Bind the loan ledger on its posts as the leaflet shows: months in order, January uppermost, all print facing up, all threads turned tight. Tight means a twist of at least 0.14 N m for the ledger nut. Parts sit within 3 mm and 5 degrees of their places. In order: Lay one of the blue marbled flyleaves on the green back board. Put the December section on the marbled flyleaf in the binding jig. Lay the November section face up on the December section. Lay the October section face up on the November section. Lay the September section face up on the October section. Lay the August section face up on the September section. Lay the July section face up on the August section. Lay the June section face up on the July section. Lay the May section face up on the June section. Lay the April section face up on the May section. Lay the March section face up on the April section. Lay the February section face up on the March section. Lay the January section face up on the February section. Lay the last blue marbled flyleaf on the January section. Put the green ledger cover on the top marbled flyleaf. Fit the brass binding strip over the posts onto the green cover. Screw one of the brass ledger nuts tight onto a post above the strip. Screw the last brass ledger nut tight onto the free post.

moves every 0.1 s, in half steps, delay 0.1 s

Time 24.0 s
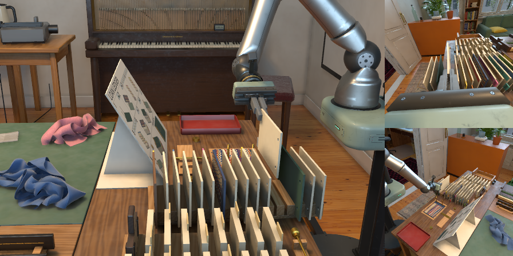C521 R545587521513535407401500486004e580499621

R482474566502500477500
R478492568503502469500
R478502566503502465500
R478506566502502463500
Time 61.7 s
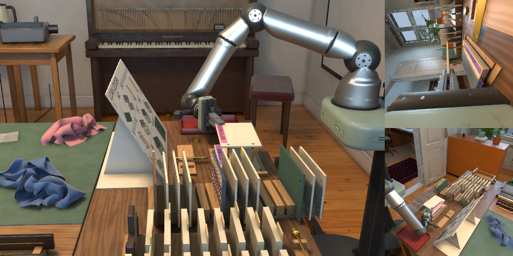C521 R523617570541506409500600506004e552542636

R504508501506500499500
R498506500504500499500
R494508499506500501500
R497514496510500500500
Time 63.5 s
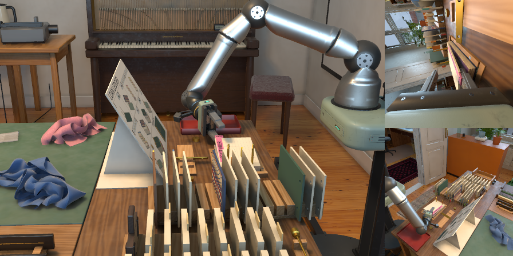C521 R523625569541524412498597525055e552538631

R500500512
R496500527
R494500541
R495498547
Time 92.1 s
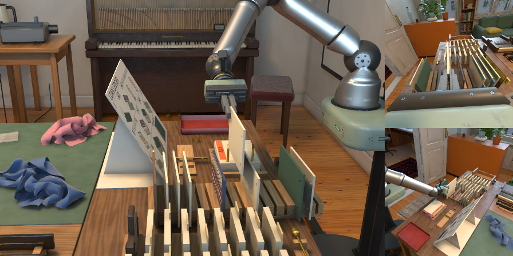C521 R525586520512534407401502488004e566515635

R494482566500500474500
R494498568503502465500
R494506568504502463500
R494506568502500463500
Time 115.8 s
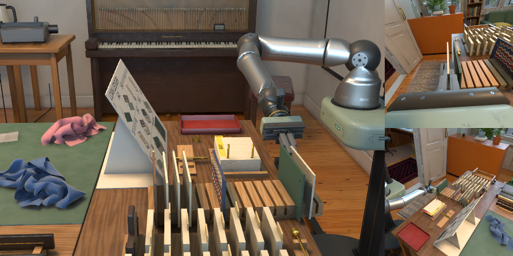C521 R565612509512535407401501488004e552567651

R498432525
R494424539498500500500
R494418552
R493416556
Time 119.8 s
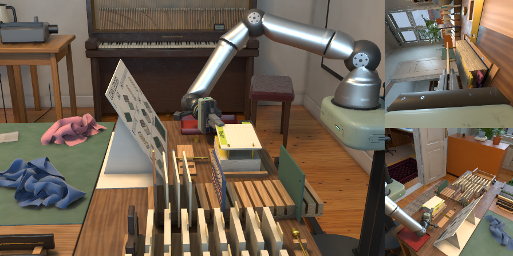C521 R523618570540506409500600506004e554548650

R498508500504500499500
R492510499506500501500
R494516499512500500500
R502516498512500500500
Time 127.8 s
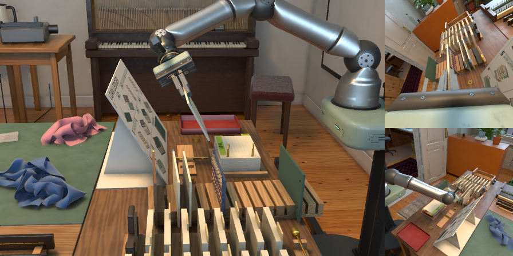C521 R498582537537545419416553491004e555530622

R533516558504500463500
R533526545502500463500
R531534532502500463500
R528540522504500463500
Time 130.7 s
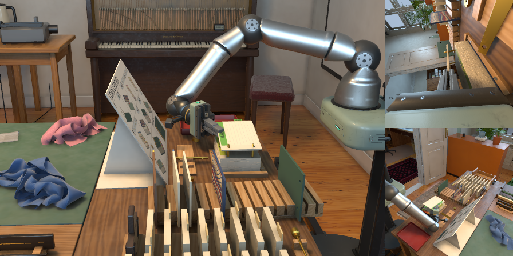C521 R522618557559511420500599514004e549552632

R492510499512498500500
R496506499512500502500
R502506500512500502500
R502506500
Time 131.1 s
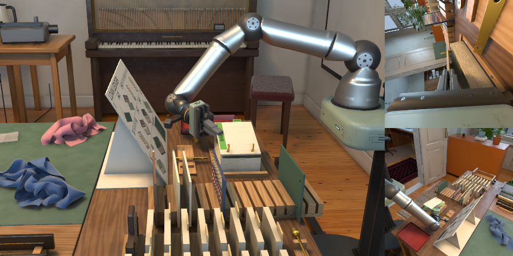C521 R521620557560518422499597522004e549550630

hold
hold
hold
R500498500500500500524
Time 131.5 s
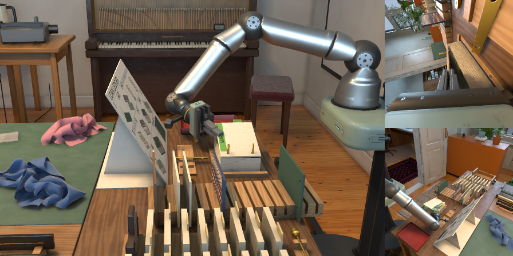C521 R521620557560520422499597524004e549549629

hold
hold
hold
R501500504
R500500512
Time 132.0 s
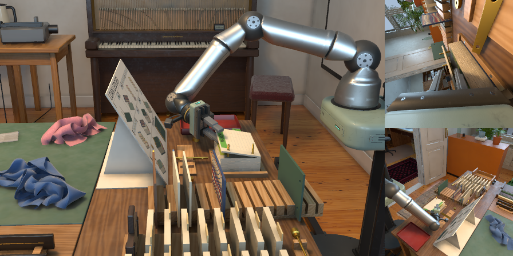C521 R521620557560520422499597524028e549548629

R498500525
R494500539e504502524
R494500550e503506530
R494500554
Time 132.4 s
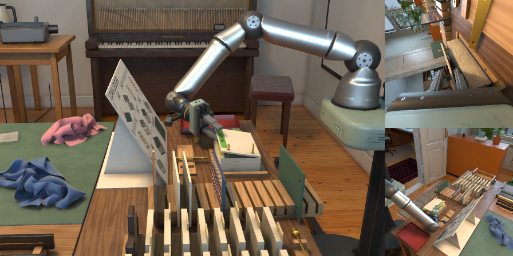C521 R521620562560520422499597525028e549549632

R494500554
R492500554
R493496546499500504500
R493492532496500511500
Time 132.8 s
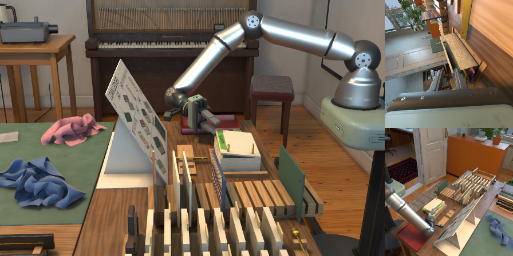C521 R519620576559520422498597524028e551549639

R494486511495498519484
R493480493492498526500
R491474483489498530500
R491472481489498534500
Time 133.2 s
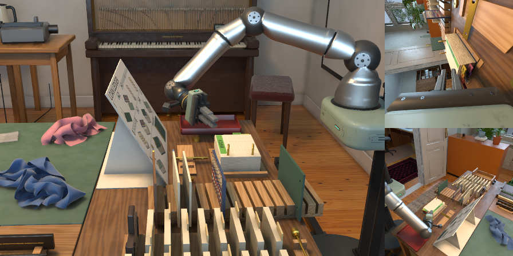C521 R517616577556525421482597519012e553544641

R490474477489500534500
R490474473489500534500
R486480466489498534500
R482484452489498534500
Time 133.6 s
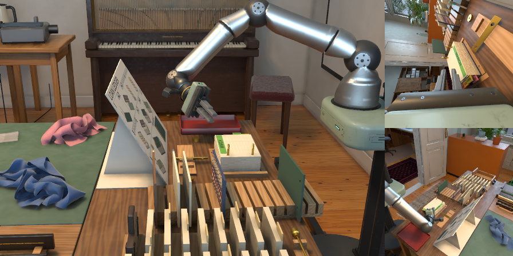C521 R515611573550532420460591511012e555538641

R478490441489500532500e498496490
R476492435489500534500
R475494433489500534500
R475494431489500534500
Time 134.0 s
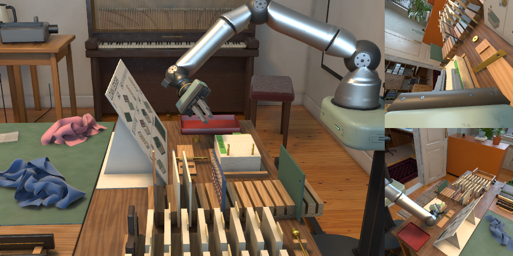C521 R510608558541538417435576503012e555536637

R475494431489498534500
R475492431489498534500
R475494433487500534500
R475494433487500534500
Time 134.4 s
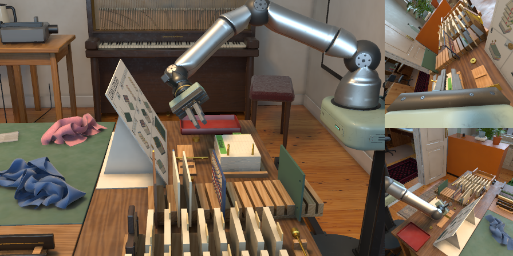C521 R505607542532540414417556495012e553537632

R476498435489500532500
R478502435489500532500
R476508439489500534500e488530486
R479512443489500534500
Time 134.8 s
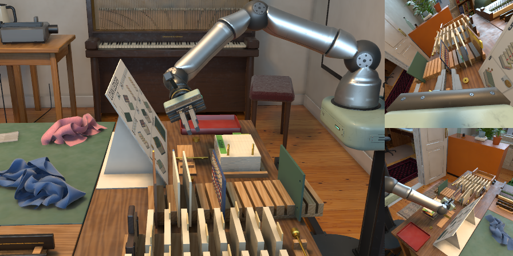C521 R499607528522539411406533491012e550542627

R479514445489500532500
R479512447489500532500
R485512456492500528500
R489508471495500517500
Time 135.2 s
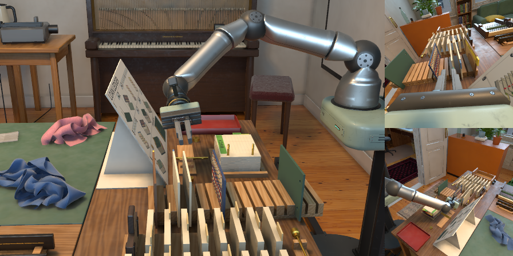C521 R495610516514536408401507488012e548549623

R494502485495500509500
hold
R500500498
hold
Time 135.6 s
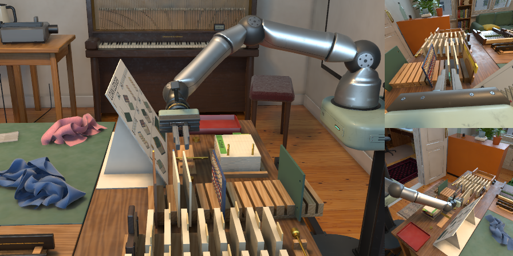C521 R494610512512534407401501488012e548551622

hold
R501502494500500502500
R501506484
R504510473
R505514467
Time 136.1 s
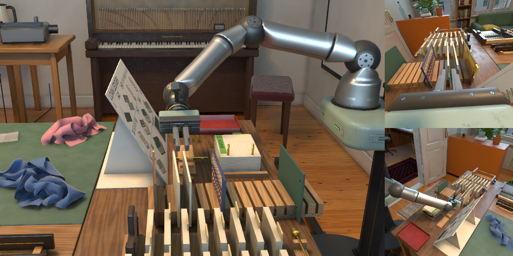C521 R494611510511535407401500488012e547552619

R505514467
R503514467
R502510475
R503506481
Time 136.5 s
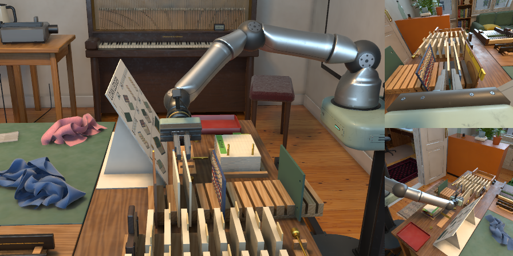C521 R495614503511535407401500488012e547555615

R501502492
hold
R500500500500500500488
hold
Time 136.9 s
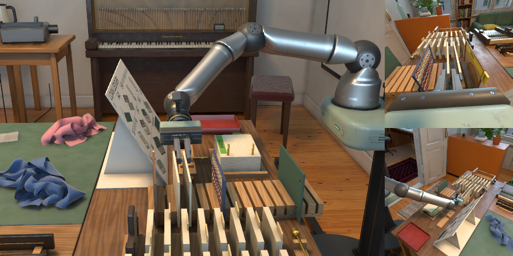C521 R495615501511535407401500488012e547556613

hold
hold
R500498500
R500490500
R500476500
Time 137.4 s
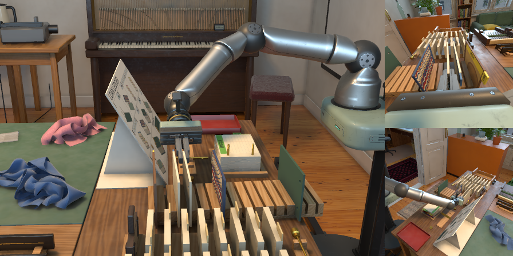C521 R495615501511535407401500488004e547555613

R499456506
R499438516
R497426533
R493420548498500500500
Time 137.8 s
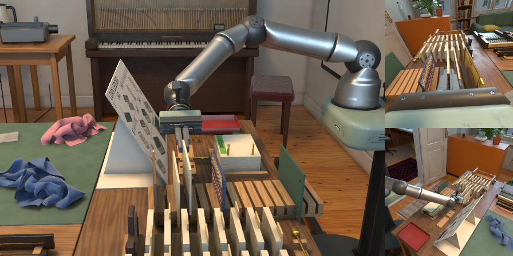C521 R495604503511535407401500488004e549546617

R495418556
R495422559500500498500
R502438562500500490500
R508460566501500482500e517472542
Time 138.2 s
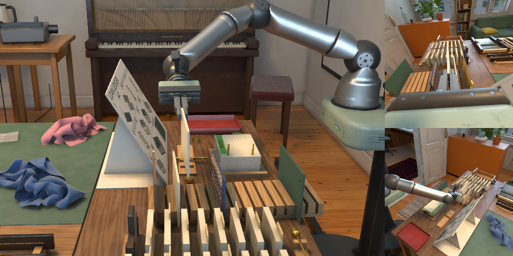C521 R494586516511534407401501489004e554533625

R515482570502500473500
R521498572503500467500
R523504571503500465500
R526506573502500463500
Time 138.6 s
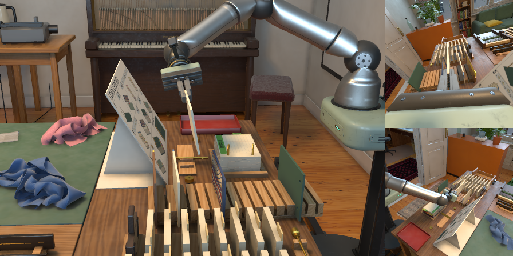C521 R498583532518533407403523489004e557530635

R526506573502500463500
R525506571502500463500
R523506571502500463500
R523508569504500463500
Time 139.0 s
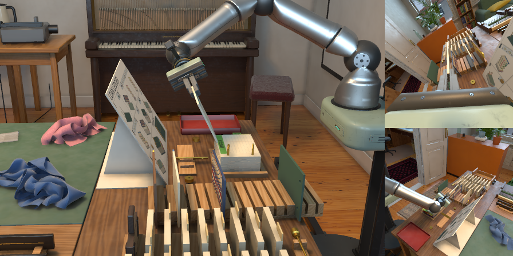C521 R503584548527529408414550491004e560528643

R525514555504500463500
R525524543502500463500
R525532528502502463500e495522521
R523536521502502463500
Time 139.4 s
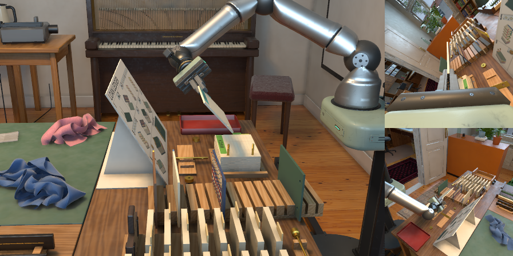C521 R509588560534523409432573493004e560531647

R523538517502500463500
R523540517504500463500
R523538517505500465500
R523538517503500465500
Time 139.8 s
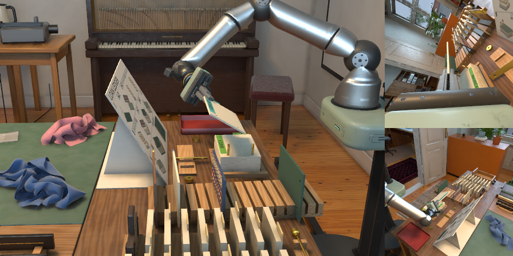C521 R514597564538515409455589496004e558536649

R523538517502500463500
R523538517502502463500
R523538517504502463500
R521536515503500467500
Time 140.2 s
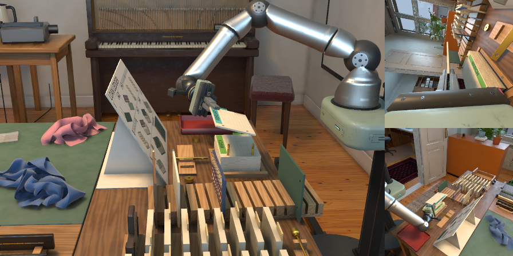C521 R519606568540506409482598498004e556542651

R516536512502500475500
R511534506501500482500
R505526503
R500516502
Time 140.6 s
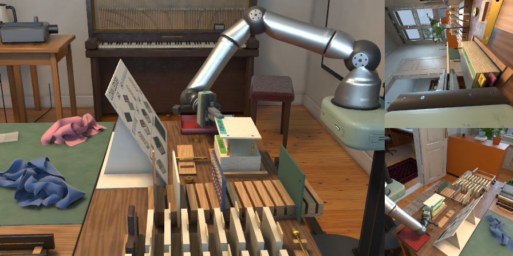C521 R522612570541500409499600500004e555547651

R500508500500500500500
hold
hold
hold
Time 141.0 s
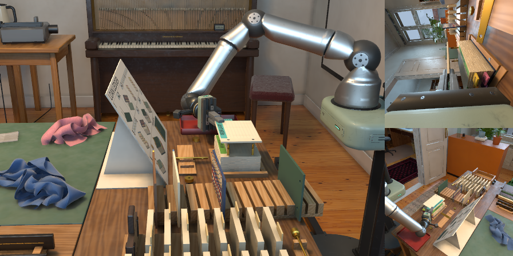C521 R522615570541500409500600500004e554549651

R502500502
R502502502500502498500
R502506502504502499500e501502506
R500510500506500499500
R500510500508500501500
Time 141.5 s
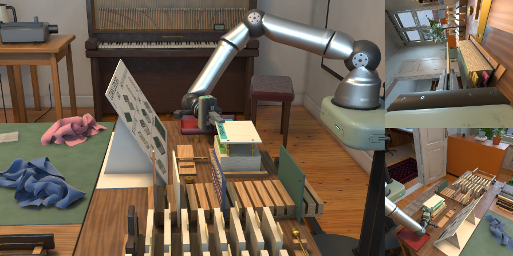C521 R523616570540501408500600501004e555549652

R502512500508500501500
R504510499508500501500
R504510499
R498508500504500499500
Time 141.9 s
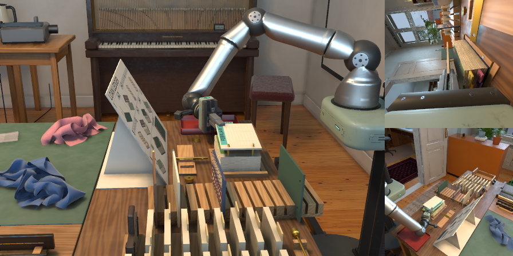C521 R523618570540508409500600508004e555547650

R492506501504498499500
R496506499506498501500
R502506500
hold
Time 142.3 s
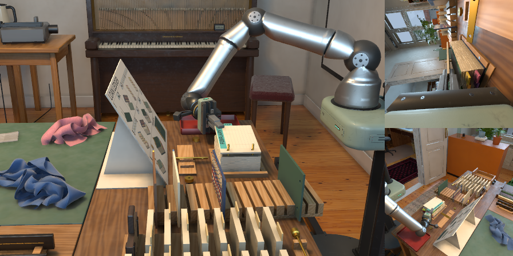C521 R522620570540511409499599512004e554547649

hold
R500500500502500500500
hold
R500500500500500500510
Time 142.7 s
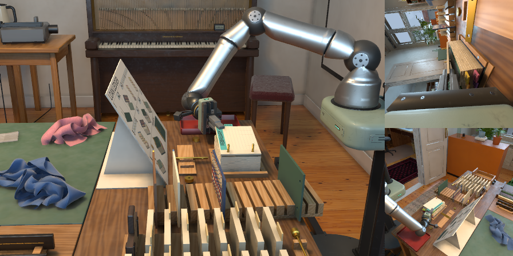C521 R523620570540512409499599512004e554547649

R500500500500500500509
hold
hold
R500500502
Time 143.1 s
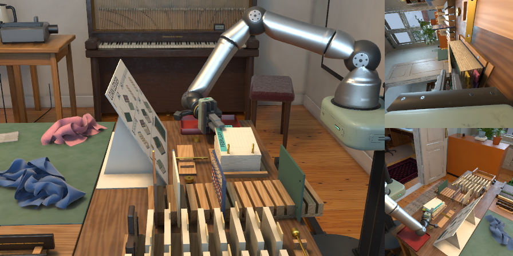C521 R523620570540512409499599513013e554546649

R499500508
R499500518
R497500533
R495498543498500502500
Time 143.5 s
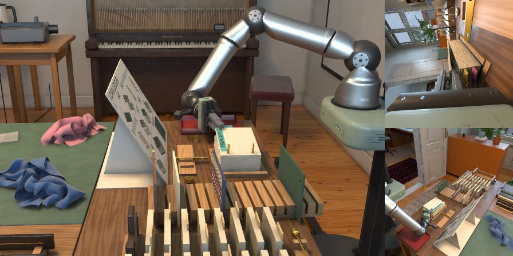C521 R522620574540512409499599513013e555546651

R491492536497500509500
R491484518497498517500
R489476496496498527500
R489472483495498533500
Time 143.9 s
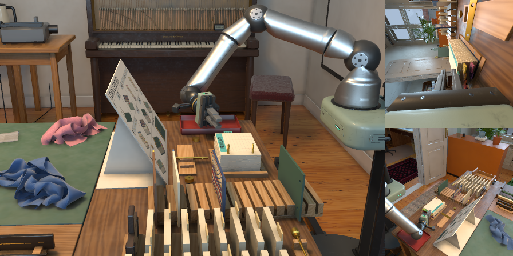C521 R520617578539515409486599510013e557544653

R491468479496496537500
R488468478496496537500e510474500
R485472468494496537500
R479478459493496535500
